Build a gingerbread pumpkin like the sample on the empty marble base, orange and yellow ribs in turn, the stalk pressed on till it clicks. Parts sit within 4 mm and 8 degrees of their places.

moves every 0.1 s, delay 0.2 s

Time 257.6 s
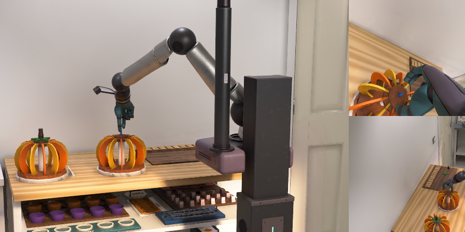C510 R442617845500600502501498600056t515511624i523582626m506582625r490541565l478540558e506523767

Rt500487501i496516500m499470480r500499501
Rt500480499i494520498m500465462l501499501
Rt500482498i494516497m500475460
Ri495508498
Rm501497489
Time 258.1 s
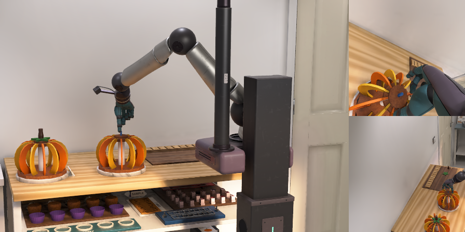C510 R442617845500600502501498600064t515495625i519600625m505548596r490540566l479539559e506523767

Rm501499494
Rm500501495
R505495501500501500500t500512502i500489502
R511488506500504500500
R523487515500508500500t500514501i500486501
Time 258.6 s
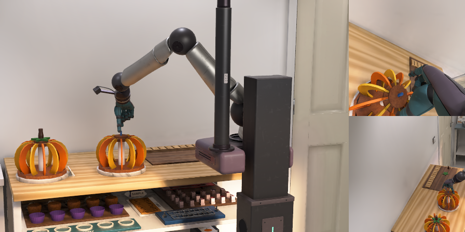C510 R442617845500600502501498600072t515488623i515605624m506543575r490540566l479539559e506523767

R540493528500512500500t500510500i500489500
R554505538500514500500t500509499i500490499
R563515545500515500500t500510500i500490500
R567521547500514500500t500511500i500490500
R568524548500514500500t500504500i500495500
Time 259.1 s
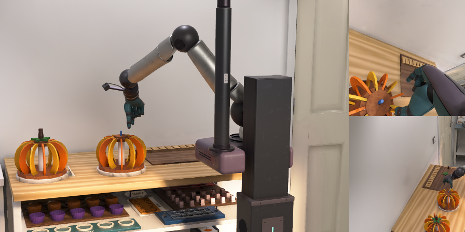C510 R457616856500600502516498599040t515509624i515583625m506544574r490540566l479539559e509521771

R569525548500514500500t500502500i500496500
R569526548500515500500t500502500
R569526548500515501500t500503500
R569526548500515501500t500501500i500497500
R569526548500514500500t500505499i500494499m500500498r500500498l500501498
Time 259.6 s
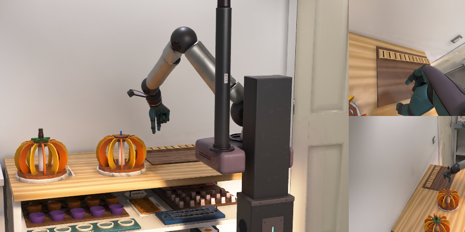C510 R484626876500600501536499593030t515516625i515576626m506544574r490540566l479539559e507524783

R569526548500514500500t500501500i500501500m501500500r500500501l500500501
R568526548500514500500t500501500i500502500m500500501r500500501l500500501
R569526548500515500500r500500501
R568526548500515500500
R568525548500514500500
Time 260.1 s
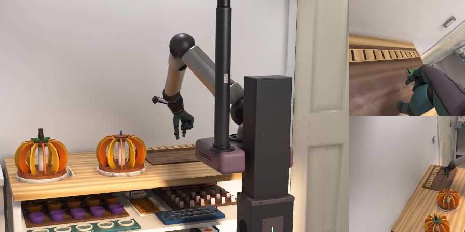C510 R509636894500600500552500585027t515518624i515576625m506544574r490540566l479539560e506529798

R562524544500513500500
R555521537500511500500
R542520528501509501500
R531519520501506501500
R520516512501504500500
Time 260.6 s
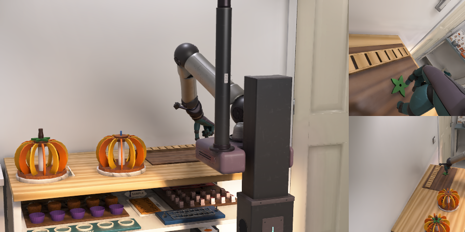C510 R535647913500600500568500574028t515517625i515576625m506544574r490540566l479539560e512541822

R511510506
hold
hold
hold
hold
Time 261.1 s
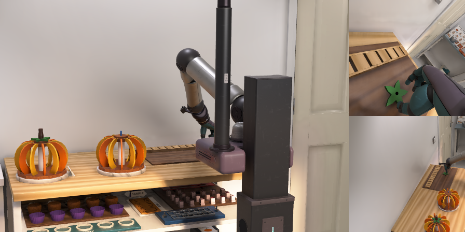C510 R540651917500600500570500571028t515517624i515576625m506544574r490540566l479539560e513545826

R500508500e502504505
R501516499e501509507
R501521499e499513509
R501520499e497514507
R501514499e497511505
Re498507503
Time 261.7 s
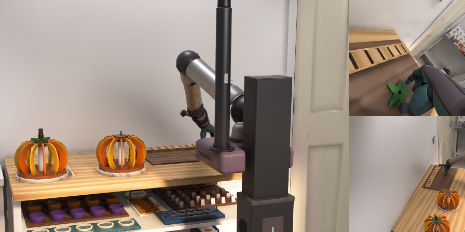C510 R540657917500600500570499571028t515517624i515576625m506544574r490540566l479539560e513548828

hold
Rt500506500i500495500
hold
hold
Rt500506500i499495500
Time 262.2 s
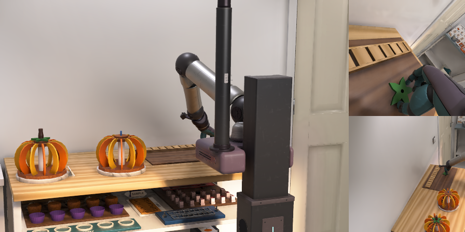C510 R540659917500600500570500571024t515519625i515573625m506544574r490540566l479539560e512549829

Ri499495500
Rt501506500i500495500
Rt500502499i500498499
Rt501507499i501494499m500500499r500500499l500500499
Rt501507498i501493498m500500497r500500497l501500497
Ri501494499
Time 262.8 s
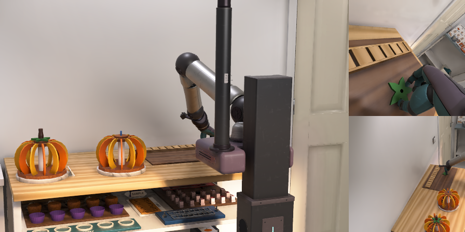C510 R540659917500600500570500571020t515522625i515570626m506544574r490540566l479539560e512549829

Rm500500497r500500497l501500497
Rm500500497r500500497l500500497
Rm500500497
hold
Rm500500497r500501498l500501499
